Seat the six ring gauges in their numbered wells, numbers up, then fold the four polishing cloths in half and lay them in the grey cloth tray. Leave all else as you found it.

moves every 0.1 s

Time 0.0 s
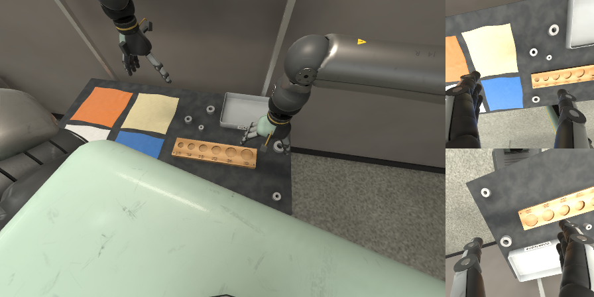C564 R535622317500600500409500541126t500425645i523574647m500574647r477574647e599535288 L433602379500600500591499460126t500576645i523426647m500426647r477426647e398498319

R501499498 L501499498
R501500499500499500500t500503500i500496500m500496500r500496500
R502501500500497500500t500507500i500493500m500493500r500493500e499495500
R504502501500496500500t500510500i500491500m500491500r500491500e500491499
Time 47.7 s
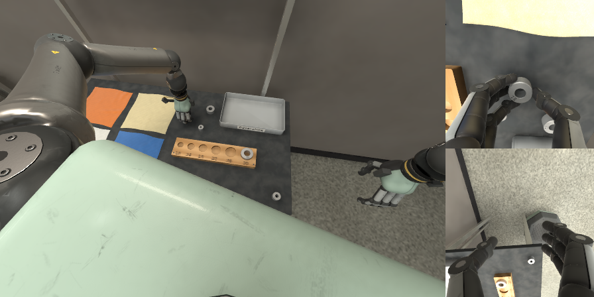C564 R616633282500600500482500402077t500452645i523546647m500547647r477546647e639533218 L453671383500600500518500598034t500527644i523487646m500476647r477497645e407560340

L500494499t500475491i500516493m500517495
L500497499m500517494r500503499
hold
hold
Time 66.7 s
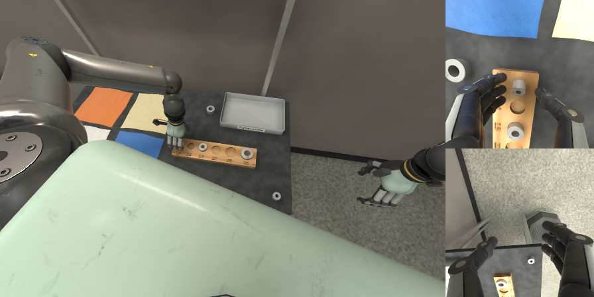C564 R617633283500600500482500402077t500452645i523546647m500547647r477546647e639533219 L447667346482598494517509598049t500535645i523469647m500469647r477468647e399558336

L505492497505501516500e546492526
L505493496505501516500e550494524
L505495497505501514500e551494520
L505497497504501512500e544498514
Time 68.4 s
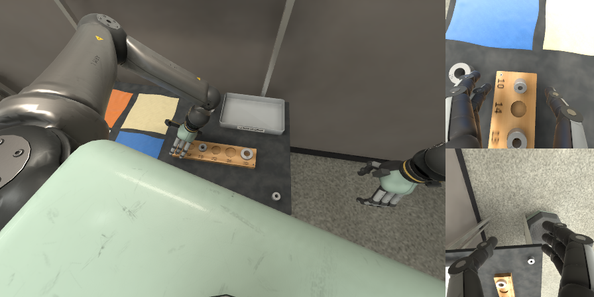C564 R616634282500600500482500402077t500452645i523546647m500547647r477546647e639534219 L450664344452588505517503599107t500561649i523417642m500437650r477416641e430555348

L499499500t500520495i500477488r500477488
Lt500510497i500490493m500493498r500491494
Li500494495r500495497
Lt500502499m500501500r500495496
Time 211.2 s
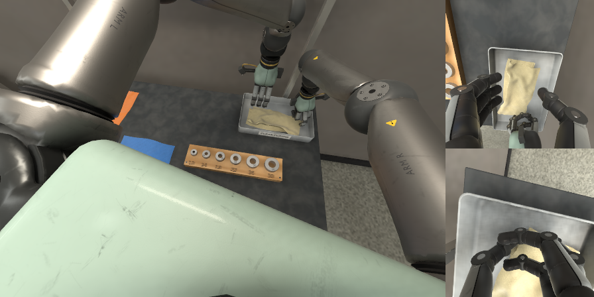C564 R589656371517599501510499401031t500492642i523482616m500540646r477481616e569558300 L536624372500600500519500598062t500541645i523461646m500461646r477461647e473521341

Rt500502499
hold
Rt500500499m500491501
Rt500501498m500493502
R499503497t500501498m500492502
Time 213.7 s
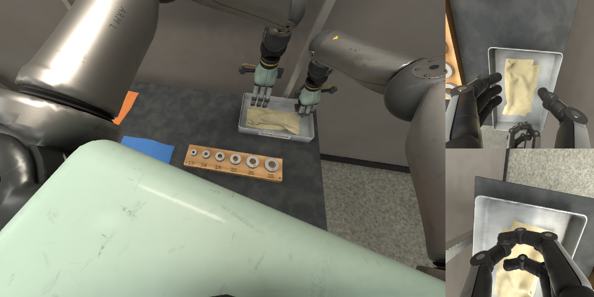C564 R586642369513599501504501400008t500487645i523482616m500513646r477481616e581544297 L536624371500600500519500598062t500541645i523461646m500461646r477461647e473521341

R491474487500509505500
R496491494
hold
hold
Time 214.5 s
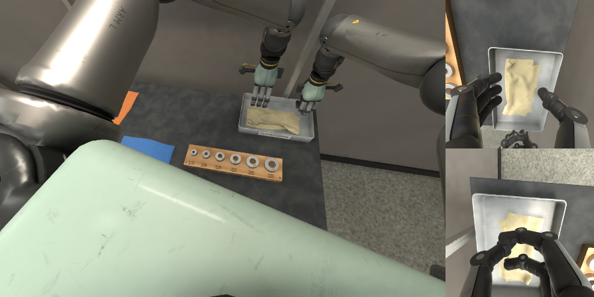C564 R583634365508600500494500400010t500486645i523486624m500514646r477486624e587538295 L536624371500600500519500598062t500541645i523461646m500461646r477461647e473521341

R485469483500511506500t500488500i500537522m500510500r500538522e518479489
R488475485500508505500t500488500i500524507m500511500r500523506e512481491
R492485490500505504500t500487500i500518502m500512500r500516502e506489495
R496494495t500487500i500514501m500512500r500513501
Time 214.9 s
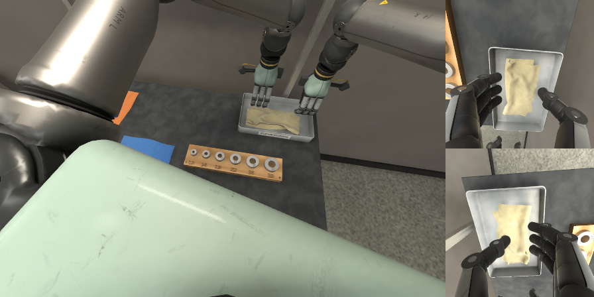C564 R577624360500600500482500402035t500473645i523525646m500526646r477525646e594530290 L536623371500600500519500598062t500541645i523461646m500461646r477461647e473521342

Rt500487500i500513500m500512500r500513500
Rt500490500i500510500m500509500r500510500
Ri500506500
hold
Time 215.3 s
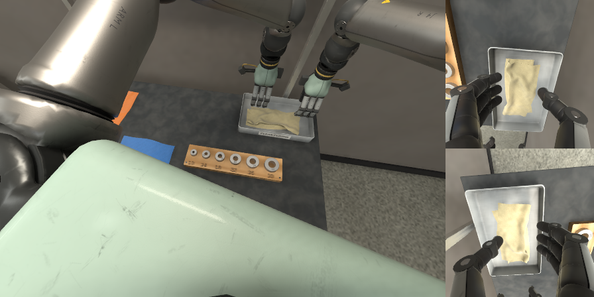C564 R577624359500600500481500402059t500461645i523538646m500538646r477538646e594530290 L536624371500600500519500598062t500541645i523461646m500461646r477461647e473521341

hold
hold
hold
R499500500
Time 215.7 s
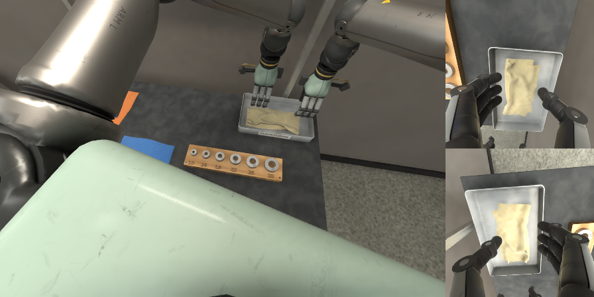C564 R577624360500600500482500402061t500460645i523539646m500538646r477539646e594530290 L536624371500600500519500598062t500541645i523461646m500461646r477461647e473521341

R499500501
hold
hold
R495500492500501500500 L496500493500501500500
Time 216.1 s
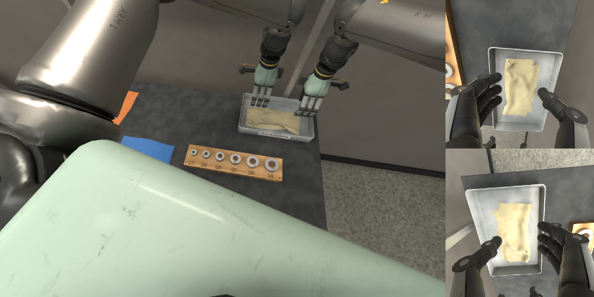C564 R577624360500600500481500402061t500460645i523539646m500538646r477539646e593530290 L536624371500600500519500598062t500541645i523461646m500461646r477461647e473521341

R491501485500503500500 L491501487500502500500
R486502476500504500500 L486503480500504499500
R480504468500505500500e514497491 L482504473500505499500
R475506462500506500500e513493490 L477506467500506500500
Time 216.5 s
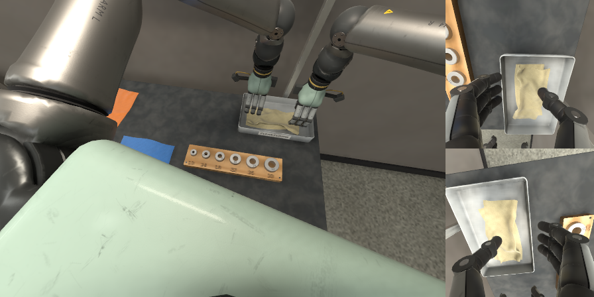C564 R570626349500600500475500403061t500460645i523539646m500538646r477539646e600529286 L529626362501600500525500597062t500541645i523461646m500461646r477461647e465520343

R473506459500506500500e512497491 L475507464500506501500
R473506457500506500500e512502492 L475507463500507500500
R473507457499506500500 L476506464499507500500
R473507457499507500500 L476507464499506500500
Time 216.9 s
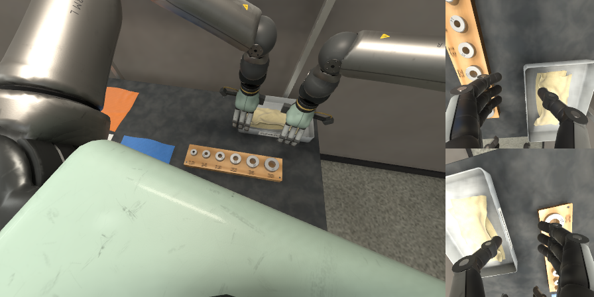C564 R557629331500600500465500406061t500460645i523539646m500538646r477539646e605529283 L518629346500600500535500594062t500541645i523461646m500461646r477461647e455519345

R473507458500507500500 L475507464500506500500
R473506458500506500500e499500501 L475507464500507500500e486501501
R474506459499506500500e493493504 L476506465499507501500e490499500
R477505464499506500500e493497505 L479505469499506501500
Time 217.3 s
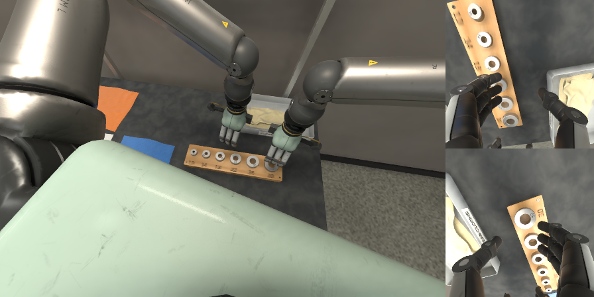C564 R546632313500600500456500410061t500460645i523539646m500538646r477539646e605529283 L507632331500600500544500590062t500541645i523461646m500461646r477461647e448519346

R481505470499505501500e496503504 L483505474500504500500
R486503479500503501500e498505503 L488504481500503500500
R491502485500502500500e498505503 L492502487
R496501492e498502502 L496501493499501500500
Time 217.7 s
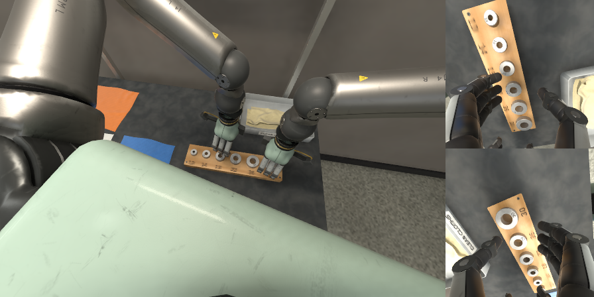C564 R540634305500600500452500412061t500460645i523539646m500538646r477539646e603530285 L502634324500600500548500588062t500541645i523461646m500461646r477461647e446519346

hold
hold
R500499499 L500499499
hold
B498505503
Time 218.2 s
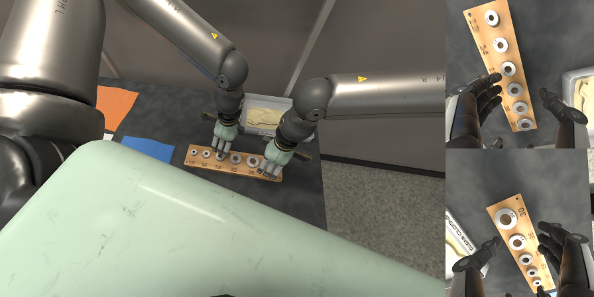C564 R540634305500600500452500412061t500460645i523539646m500538646r477539646e603530285 L502634324500600499548500588062t500541645i523461646m500461646r477461647e445519346

B495514508
B491525513
B488535519
B485544524
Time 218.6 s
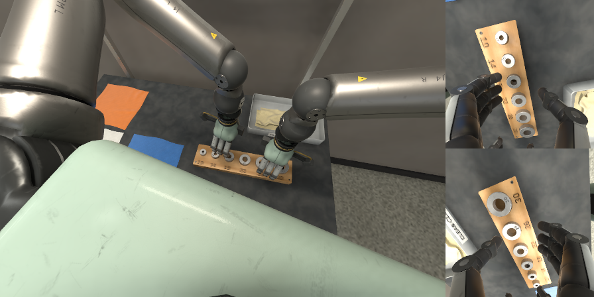C564 R539634305499600500452500412061t500460645i523539646m500538646r477539646e601530285 L501634324500600499548501588062t500541645i523461646m500461646r477461647e443519346

B482550527
B479556530
B478559533
B478560534
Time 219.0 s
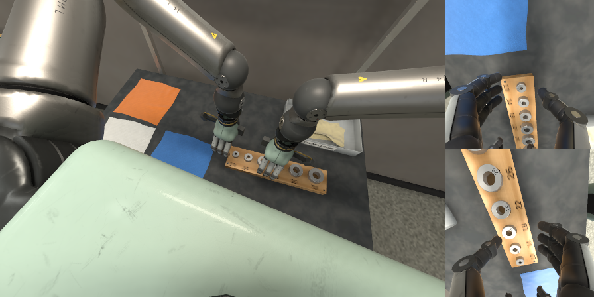C564 R540634304500600500452500412061t500460645i523539646m500538646r477539646e603530285 L502634324500600499548500588062t500541645i523461646m500461646r477461647e445519346

B477562535
B478560533
B479557532
B481552529
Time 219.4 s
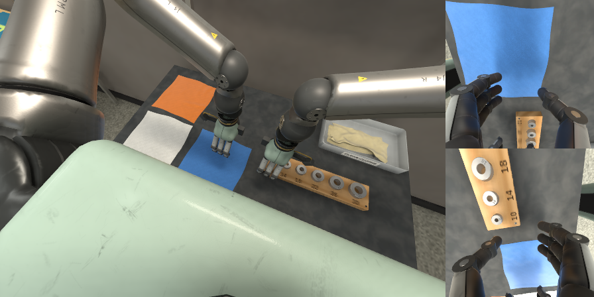C564 R541634305500600500452500412061t500460645i523539646m500538646r477539646e604530284 L503634324501600499548500588062t500541645i523461646m500461646r477461647e446519346

B483546526
B486538521
B490529516
B494519511
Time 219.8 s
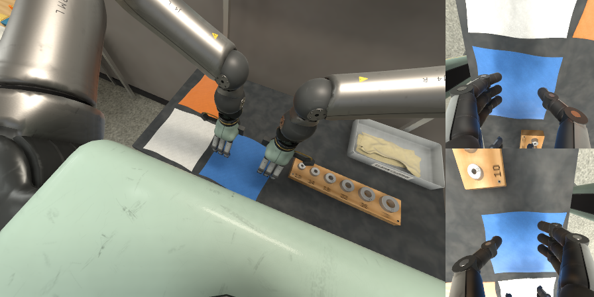C564 R541634305500600500452500412061t500460645i523539646m500538646r477539646e605530285 L503634324501600499548500588062t500541645i523461646m500461646r477461647e447519346

B497509506
hold
R502500498
hold
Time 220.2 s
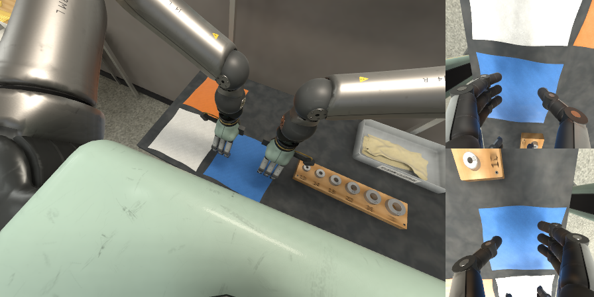C564 R541634305500600500452500412061t500460645i523539646m500538646r477539646e603530285 L503634324500600499548501588062t500541645i523461646m500461646r477461647e446519346

hold
hold
hold
hold
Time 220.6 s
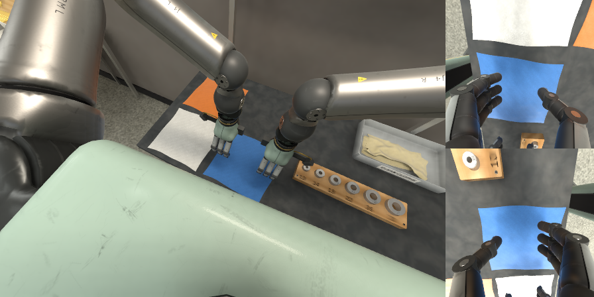C564 R540634305500600500452500412061t500460645i523539646m500538646r477539646e603530285 L502634324500600499548500588062t500541645i523461646m500461646r477461647e446519346

hold
R500504498 L500504498
R499510498500501500500 L499511498500501500500
R498518497500502500500 L499518498500502501500
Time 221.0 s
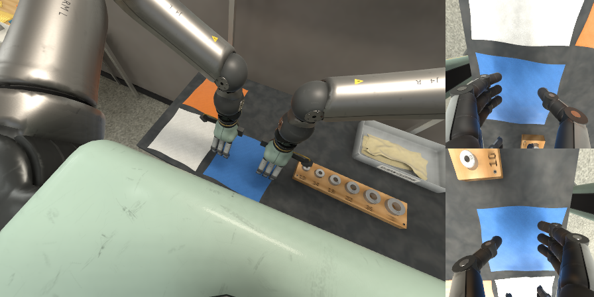C564 R540636305500600500452500412061t500460645i523539646m500538646r477539646e602532286 L502636324500600499548501588062t500541645i523461646m500461646r477461647e446521347

R497524497499503500500 L499523499500503501500
R497526497499503501500 L499526499500503500500e505525505
R498526498500503501500 L499526498500503500500e500530506
R498523498 L499524498e502528504
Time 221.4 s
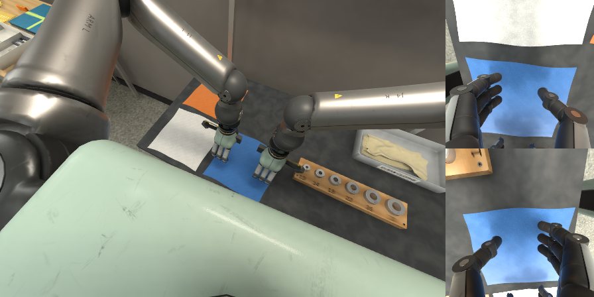C564 R539648304499600499448498415061t500460645i523539646m500538646r477539646e601540287 L502647324499600499552501585062t500541645i523461646m500461646r477461647e448532349

R499520498 L498521498e504519502
R500517498 L499517498e504515501
R500514498 L500513499e501517501
R500510499 L500510499e498517501
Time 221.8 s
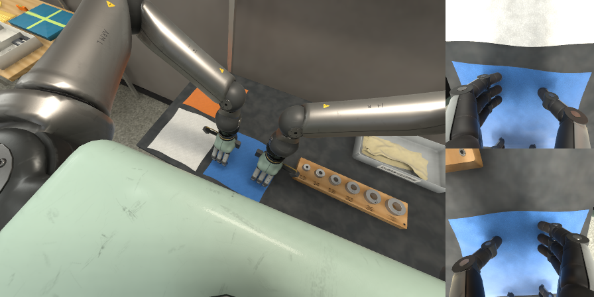C564 R539656304499600499448499415061t500460645i523539646m500538646r477539646e600546288 L501656323499600499553501585062t500541645i523461646m500461646r477461647e449539350

R499507499 L500507499e495514501
Le499508500
L500501499
hold
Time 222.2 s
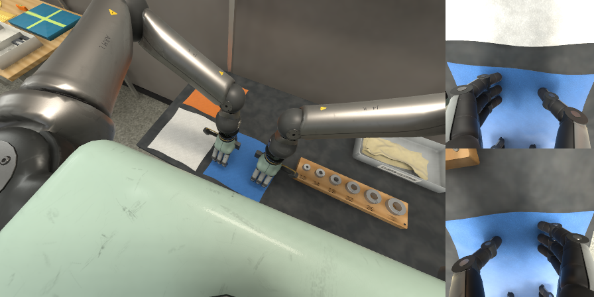C564 R539657304499600499447499415062t500459645i523539646m500538646r477539646e600547289 L502657324499600499552501585062t500541645i523461646m500461646r477461646e448542350

hold
Rt500502500i500498500m500498500r500498500 Lt500498500i500502500m500502500r500502500
R500501499t500505500i500495500m500495500r500495500 Lt500495500i500505500m500505500r500505500
Rt500509500i500491500m500491500r500491500 Lt500491500i500509500m500509500r500509500
Rt500512500i500489500m500489500r500489500 Lt500488500i500512500m500511500r500512500
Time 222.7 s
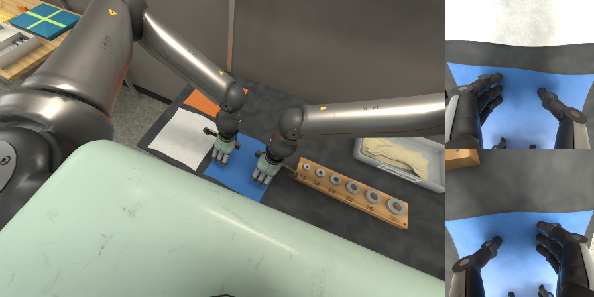C564 R539657304499600500447499415056t500461645i523536647m500534646r477535646e600547289 L502657324499600499552501585057t500539645i523463646m500464646r477463646e448542350

Rt500512500i500488500m500489500r500489500 Lt500488500i500512500m500512500r500512500
Rt500499500i500488500m500488500r500488500 Lt500488500i500512500m500512500r500512500
Ri500488500m500488500r500488500 Lt500498500i500512500m500512500r500512500
Ri500487499m500488500r500488500 Lt500502500i500512500m500512500r500513500
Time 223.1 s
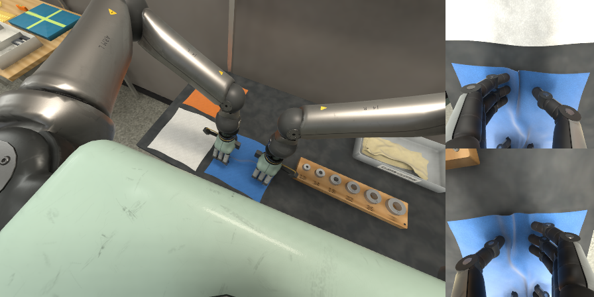C564 R539657304499600499447499415039t500464645i523527647m500520647r477521647e600547289 L502657324499600499553501585034t500530645i523476647m500478647r477473647e448542350

Rt500502499i500498499m500499500r500499500 Li500512500m500511500r500500499
Rt500514498i500494498m500498499r500498499 Li500506500m500505500
Rt500525494i500490497m500494497r500494497 Lm500504500
Rt500530491i500486496m500489496r500489496 Lt500489497i500506498m500503498r500508499
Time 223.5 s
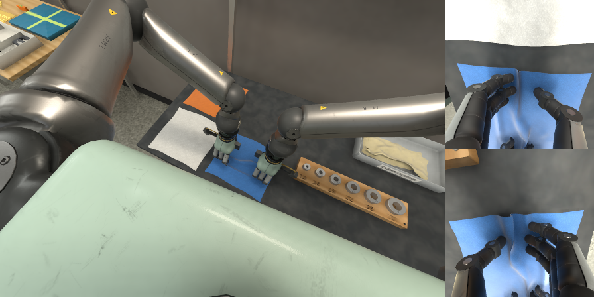C564 R539657304499600499447499415025t500472644i523521646m500515645r477515646e600547289 L501657323499600498552502585028t500533645i523481647m500487647r477474646e448542350

Rt500525491i500486496m500489496r500489496 Lt500479494i500512496m500508496r500514497
Rt500517494i500488497m500490497r500490497 Lt500472490i500517494m500511495r500517496
Ri500491498m500492498r500492498 Lt500478492i500515495m500511496r500513497
Rt500508498i500493499m500490498r500493499 L500499499t500485495i500511497m500509498r500510498
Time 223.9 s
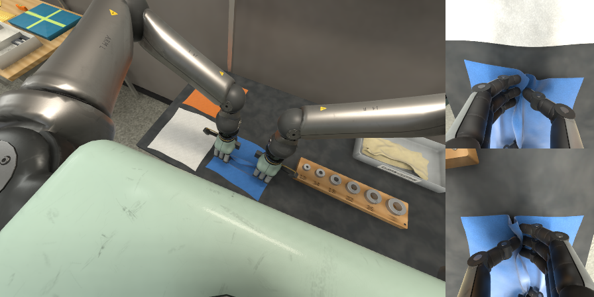C564 R539657303499600499448499415000t500492638i523506642m500508644r477503642e600547288 L502657324499600499552501585001t500513639i523495643m500494644r477489643e448542350

Rt500509497i500495500m500489497r500494499 Lt500488496i500507499m500511497r500507499
R500499499t500510496i500496500m500487496r500495499 Lt500489496i500506499m500513496r500506499
Rt500511495i500496499r500495499 Lt500491497i500506499m500512496r500506499
Rt500511495i500496499m500486495 Li500505499
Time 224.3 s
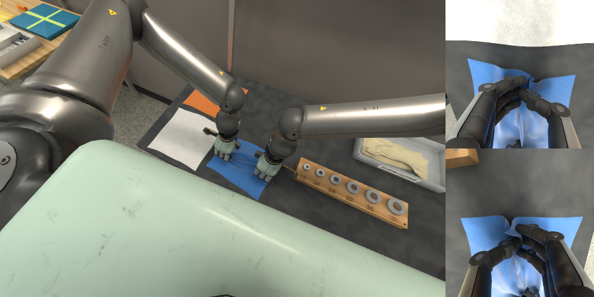C564 R539657304499600499448499415000t500493639i523502642m500508645r477498642e600547289 L502657324499600499552501585000t500506638i523503641m500495645r477497642e448542350

Rt500510496i500498500m500486495r500497500 Lt500492497m500514495
R500500500t500508497m500487496r500498500 Lt500494498i500501500m500513495r500501500
Rt500506498i500500501m500488496r500499500 Lt500497500i500499502m500512496r500500501
Rt500504499i500501501m500489497r500500501 Lt500499501i500498503m500510497r500498502
Rt500502500i500502501m500490497r500501501 Lt500500501i500497502m500509497r500497502
Rt500500501i500502502m500491498r500502502 Lt500502502i500497502m500508498r500497502
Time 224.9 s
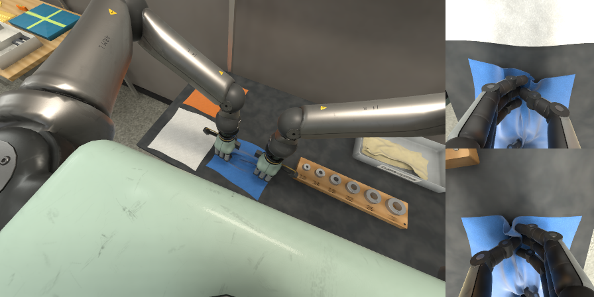C564 R539657304499600499448499415000t500492641i523502643m500507647r477498643e600547289 L502657324499600499552501585000t500508641i523504643m500497647r477498643e448542350

Rt500498501i500503502m500493498r500503502 Lt500503502m500507498r500497502
Rt500497502i500503502 Lt500504502i500497502m500506499
Rt500497502m500494498 Lm500505499
Rt500497502r500502501 Lt500503502r500498501
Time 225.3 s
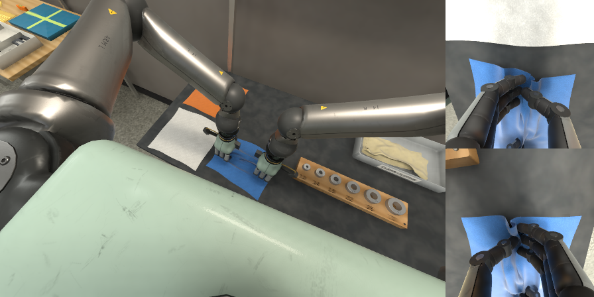C564 R539657304499600499448499415000t500489643i523505645m500506647r477500645e600547289 L502656324499600499553501585000t500512642i523501645m500498647r477495645e448542350

Rm500495499 Lt500503502i500499501m500503499
Rt500498501i500501501
Rr500501501 Lt500502501
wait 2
Rt500499500i500501500m500497499 Lt500501500i500499500m500502499
R501502501t500493501i500508501m500505500r500509501 Lt500507501i500490502m500492501r500491502
